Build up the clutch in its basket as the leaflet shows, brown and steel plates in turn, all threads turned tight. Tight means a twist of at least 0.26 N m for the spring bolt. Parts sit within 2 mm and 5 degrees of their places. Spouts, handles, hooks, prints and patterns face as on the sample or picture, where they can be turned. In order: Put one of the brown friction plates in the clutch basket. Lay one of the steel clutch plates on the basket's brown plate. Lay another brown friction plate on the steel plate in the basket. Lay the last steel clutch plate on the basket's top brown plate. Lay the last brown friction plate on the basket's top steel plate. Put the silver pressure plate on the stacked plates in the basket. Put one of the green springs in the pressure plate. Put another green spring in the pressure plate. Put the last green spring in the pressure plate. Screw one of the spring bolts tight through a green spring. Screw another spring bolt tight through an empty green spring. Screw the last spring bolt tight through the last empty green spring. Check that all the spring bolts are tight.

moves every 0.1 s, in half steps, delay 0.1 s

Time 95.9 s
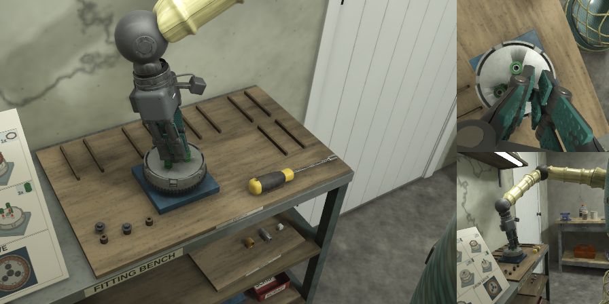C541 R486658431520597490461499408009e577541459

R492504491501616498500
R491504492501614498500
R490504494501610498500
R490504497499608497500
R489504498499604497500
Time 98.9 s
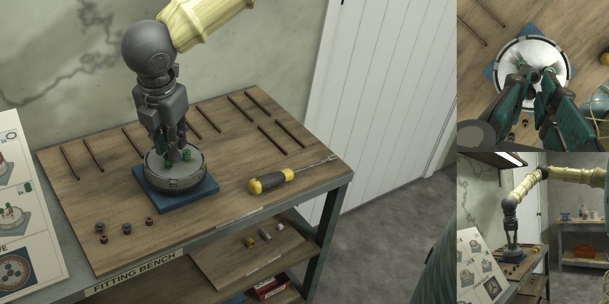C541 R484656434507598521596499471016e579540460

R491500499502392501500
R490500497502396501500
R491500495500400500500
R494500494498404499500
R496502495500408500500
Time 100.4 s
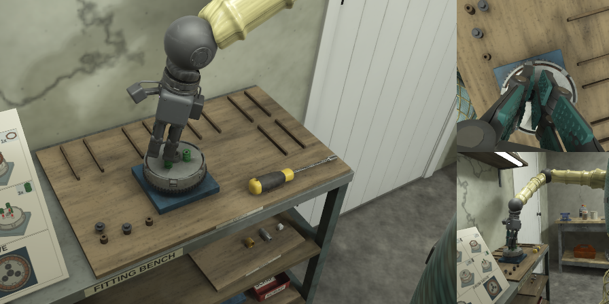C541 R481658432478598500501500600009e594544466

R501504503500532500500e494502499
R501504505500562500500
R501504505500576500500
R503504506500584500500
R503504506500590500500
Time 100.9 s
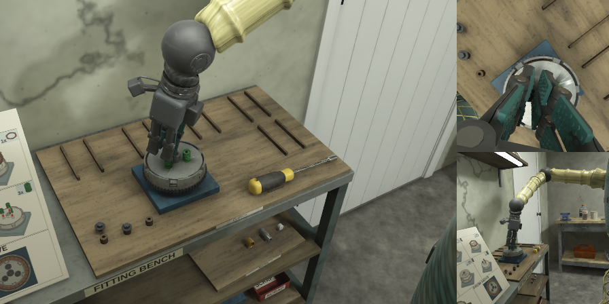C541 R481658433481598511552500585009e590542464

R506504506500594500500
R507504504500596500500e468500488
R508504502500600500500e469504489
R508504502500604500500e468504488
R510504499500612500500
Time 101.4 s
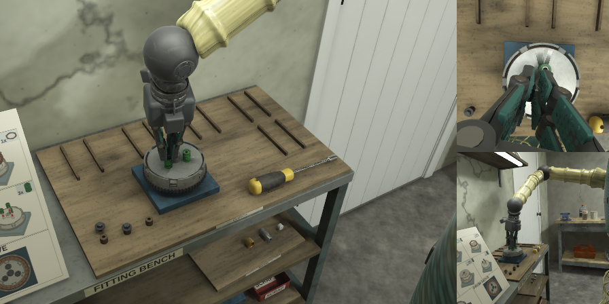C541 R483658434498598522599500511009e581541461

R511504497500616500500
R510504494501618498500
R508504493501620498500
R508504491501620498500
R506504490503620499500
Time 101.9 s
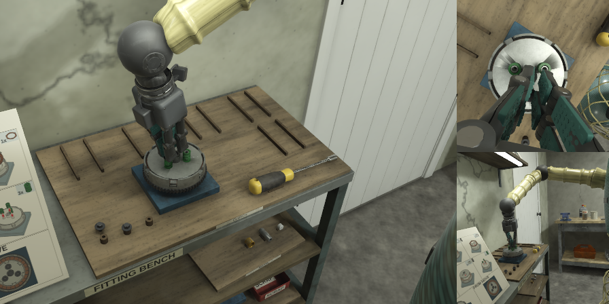C541 R485658433519598511555498417009e575542459

R503504488503620499500
R500504488501620498500
R498504487501620498500
R495504488501620498500
R494504490501618498500
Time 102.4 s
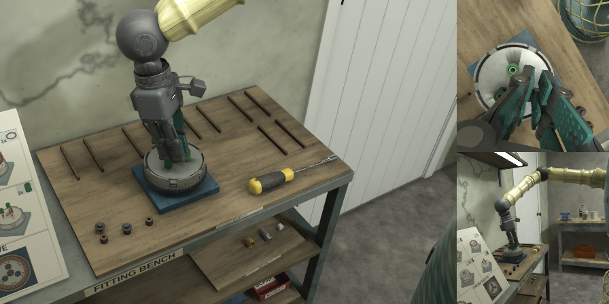C541 R486658431519597488449499414009e577543460

R492504491501616498500
R491504492501614498500
R490504494501610498500e521478503
R490504497501608498500
R489504498499604497500
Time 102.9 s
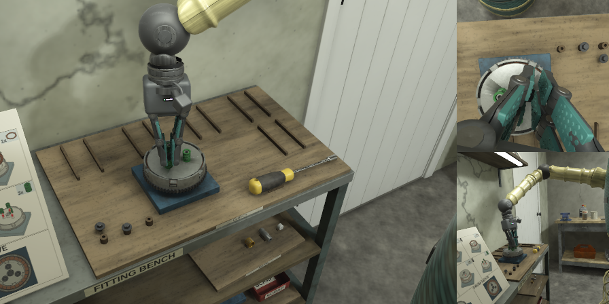C541 R483658429499597477400499501009e584537461

R490504501499596497500
R493504500499574497500
R496504500501550498510
R497504498500524500507
R498504499498506499500
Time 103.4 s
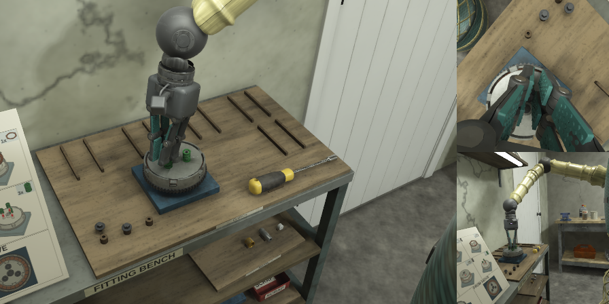C541 R482658429487597481417500556016e582527457

hold
R502502501500488500500
R504498498500450500500
R506492497500416500500
R509492501500400500500
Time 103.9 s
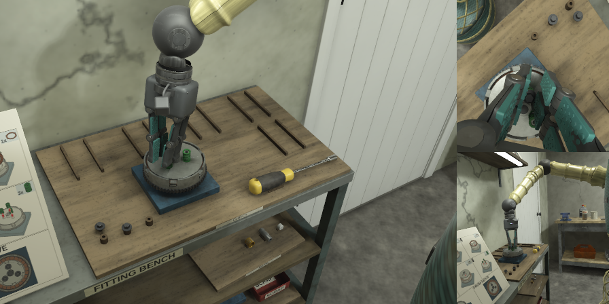C541 R482658429494597478403500526016e584533460

R509492501500396500500
R510496499500392500500
R509498501502390501500
R507500504500388500500
R508500507500388500500
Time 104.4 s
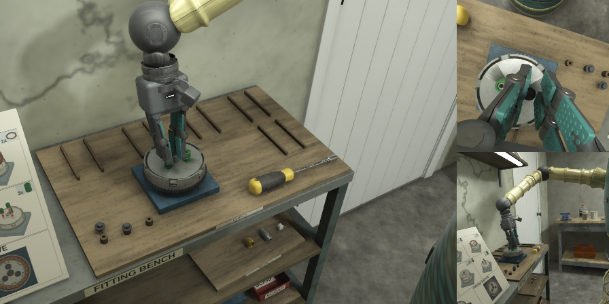C541 R485656430516597483428500431016e580542461

R505500507500388500500
R502500508500388500500
R499500509500388500500
R498500511499388502500
R499500509499388502500
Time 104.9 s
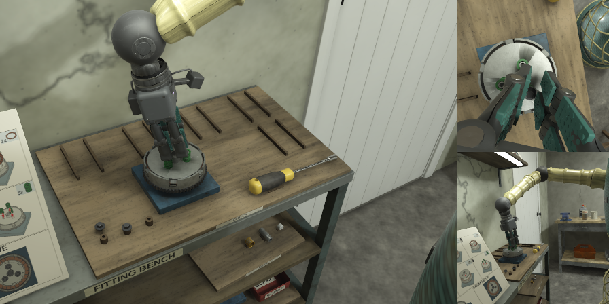C541 R486657432522597505525499403016e576544459

R498500508500388500500
R494500506502388501500
R490498506502388501500
R491500504500390500500
R492502502500390500500
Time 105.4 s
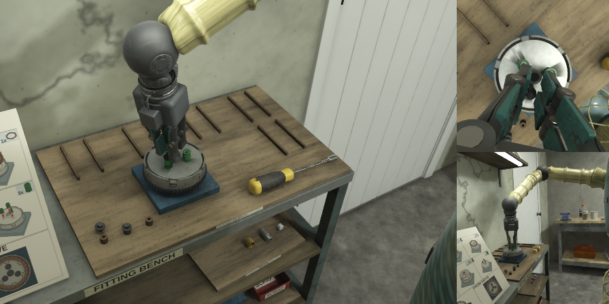C541 R484657434506598521597499475016e579541460

R491504499499390502500
R490504497499392502500
R494506499500424500500
R498508499500470500484
R498508499500494500500
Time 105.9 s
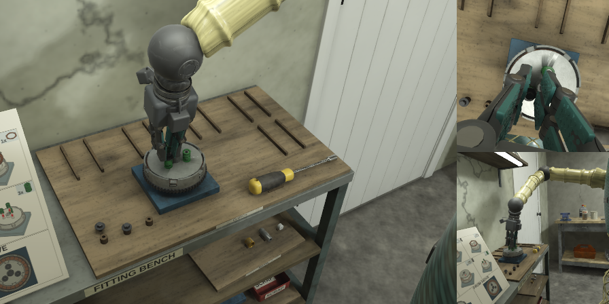C541 R482658434489598519588500548016e585541463

hold
hold
hold
hold
R502504501500530500500e494506499
R504504500500562500500
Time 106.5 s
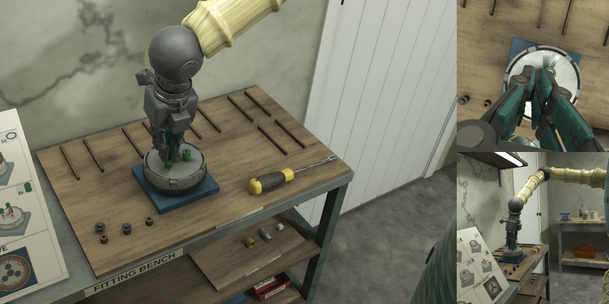C541 R482658434490598519589500546009e584542462

R506504501500586500500
R507504500500602500500
R508504498500612500500
R509504496500614500500e478512494
R508504493500614500500e481516496
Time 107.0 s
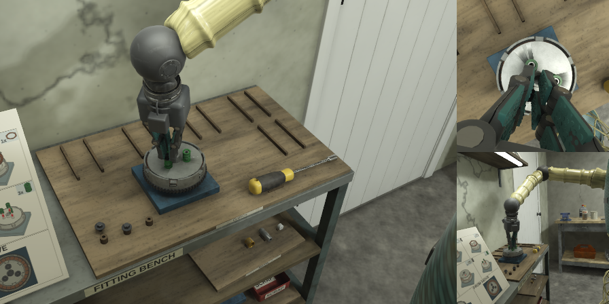C541 R484658434509598520592499461009e577543460

R507504492501616498500e488512497
R506504490501616498500e491514499
R504504489501616498500
R502504489501616498500
R500504488501616498500
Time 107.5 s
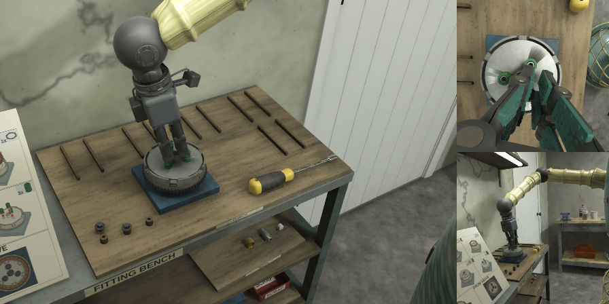C541 R486658432522598501510499400009e576546460

R497504489501616498500
R494504490501618498500
R493504492501616498500
R491504492501616498500
R490504494501612498500
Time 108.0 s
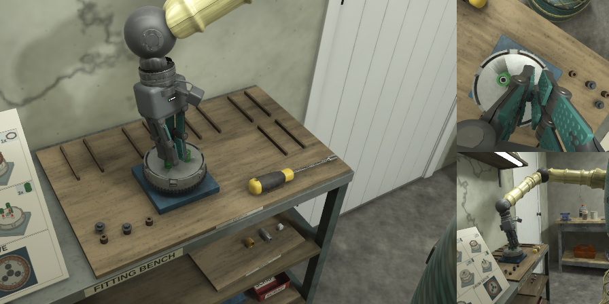C541 R485658430512597481417499444009e582543462

R490504497498608499500
R489504498498606499500
R491504499499600497500
R491504499499584497500
R493504500499564497510
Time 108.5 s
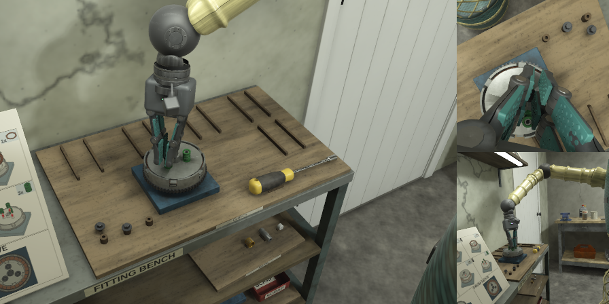C541 R482658429491597479407499536009e585533460

R496504500499538497507
hold
R498502499500504500500
hold
hold
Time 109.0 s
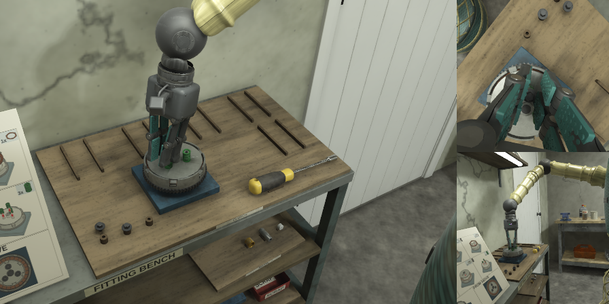C541 R482658430487597482418500557016e584530458

R501492498
R498482496500498500500
R486474485500488500500
R470478469501476498500
R452502451503462499500
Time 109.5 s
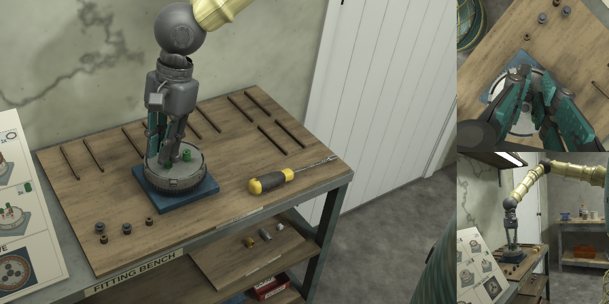C541 R480654427488597481414500551016e582529457

R439526437503450499510
R437540433501448498500
R439544434500448500500
R442546436499450502500
R444548440499454502500
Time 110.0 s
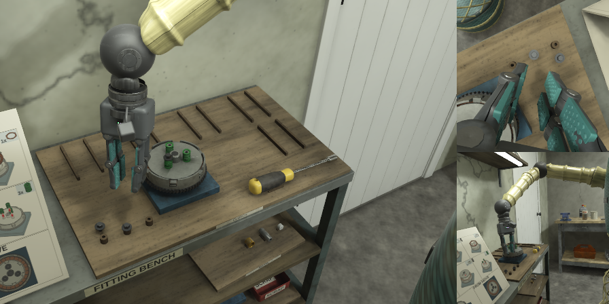C541 R464663411499598479400500508026e561544451

R453542450499462502500
R465530464499470502500
R481516480499484502500
hold
hold
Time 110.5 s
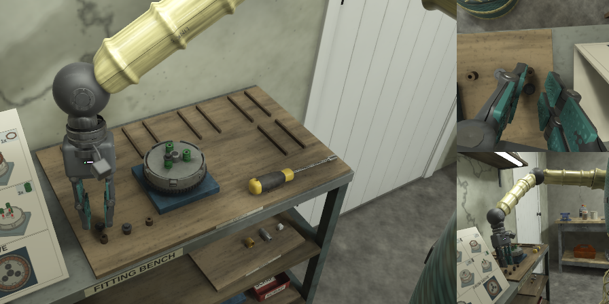C541 R454671401504597478402500480026e550553446

hold
R500514500500500500490
R501528498498502499500
R501530498
R502520501
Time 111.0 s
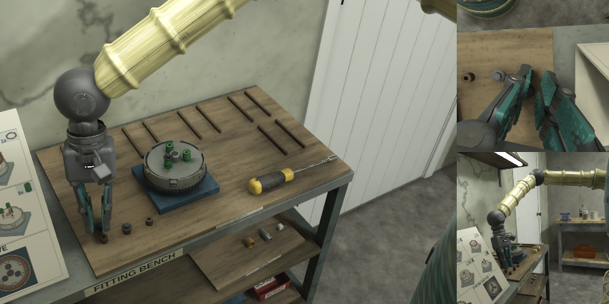C541 R455675400504597477402500481016e550556446

R500510500
hold
R500500500
R500500500500500500484
hold
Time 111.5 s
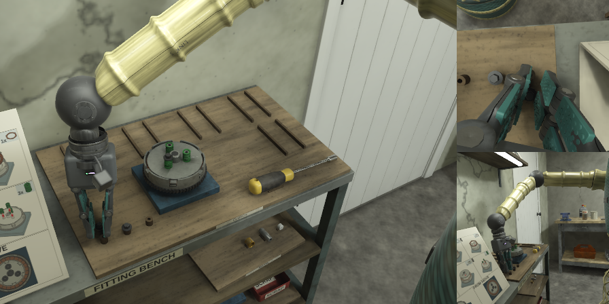C541 R455677401504597477402500481016e550557446

hold
hold
hold
hold
R501484498
R502468501502496501500
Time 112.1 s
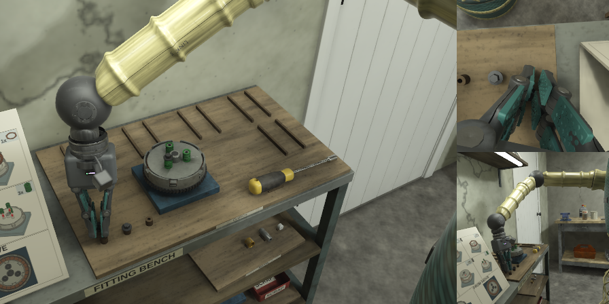C541 R455677400504597477402500481009e550556446

R507462508500474507500
R512468516501450514500
R514472524501432519500
R516474525502424520500
R517476523502422520500
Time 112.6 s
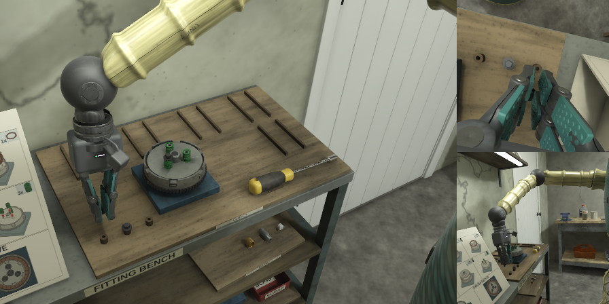C541 R457668405502598480418490443009e558554452

R516478525504420521500
R516480525505420519500
R517482526505418519500
R516482525506420517500
R516482525508420518500
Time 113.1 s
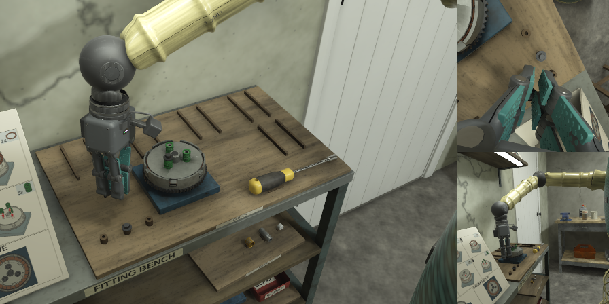C541 R462662412497599483483483403009e568555458

R517482526508420518500
R517484523507420516500
R517484526508420514500
R516484525510418515500
R516484525512418516500
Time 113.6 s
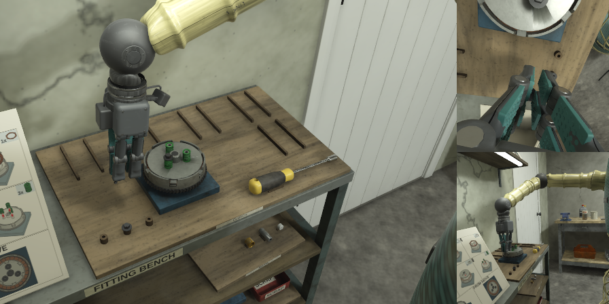C541 R466657419493599487557493418009e578556463

R517486526513418514500
R516486525512420511500
R516486525514420512500
R516486525514418512500
R516486525515418511500
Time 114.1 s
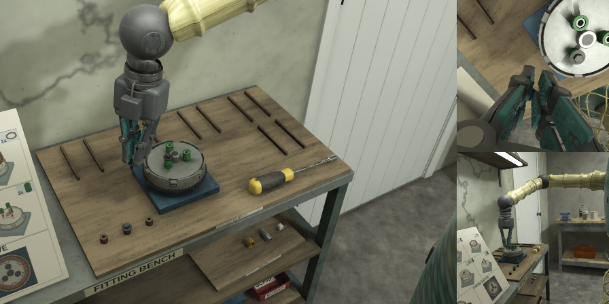C541 R471653426488599491598510482009e587556466

R517488526515420511500
R516490525517420510500
R516490525517418510500
R517490523518418508500
R517492526518420508500e530504508
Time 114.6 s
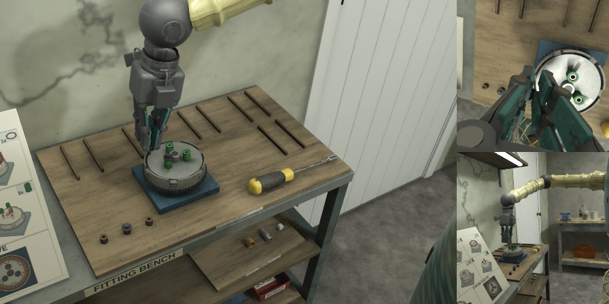C541 R475650433483598495580517557009e595555468

R517494526519420507500e530506508
R517498526519420507500
R516502525519422507500
R512510519518436506500
R510516515514450504500
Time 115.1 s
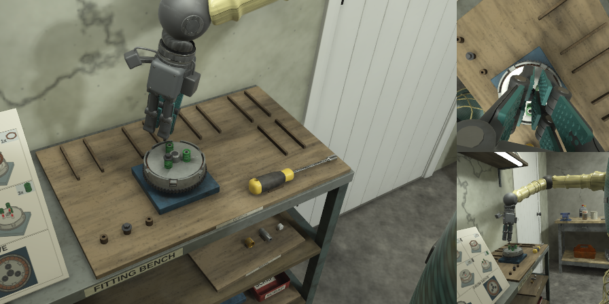C541 R479650440479598499519506598009e603556470

R505512507509472501500
R501504503
R498500499
hold
hold
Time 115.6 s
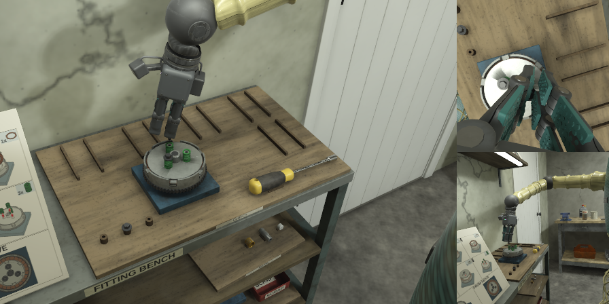C541 R480652442478598500502500600009e603557470

R500500500499510502500
R499504502499520502500
R499510502500520500500
R500516500500516500500
R500516500
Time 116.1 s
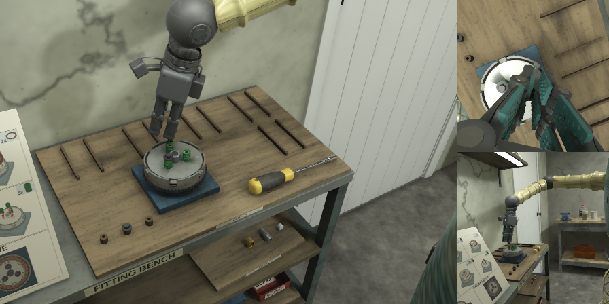C541 R480654442478597502514501599009e603557470

R500514500
R500514500
R498514499
R498508499
hold
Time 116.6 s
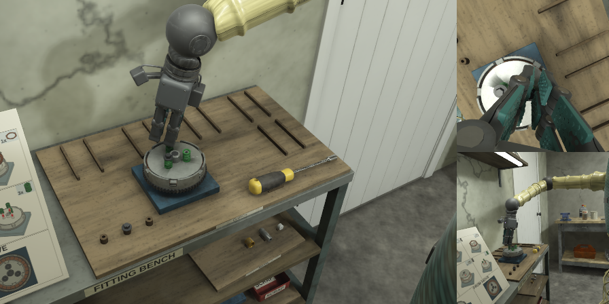C541 R480657442478598503516501599009e602558470

hold
R499504502502530501500e494502499
R500504504502562501500e489508498
R501504505500578500500e485516498
R503504506500586500500
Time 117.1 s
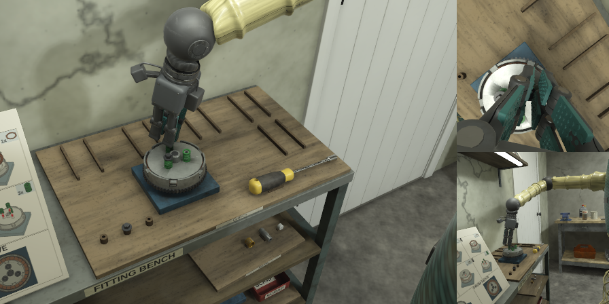C541 R481657443481598511551500586009e600559470

R504504505500592500500e475504495
R506504506500598500500
R507504504500600500500
R508504502500602500500e466512492
R509504501500606500500e472514493
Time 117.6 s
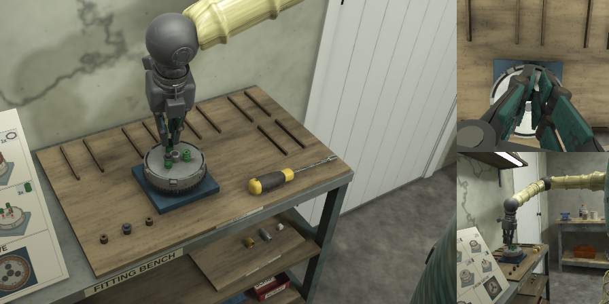C541 R483657444498598522599500512009e592560468

R510504499500610500500e470514492
R511504497500612500500e476514493
R510504494500616500500e478518494
R509504492503618499500e486520496
R508504491501618498500
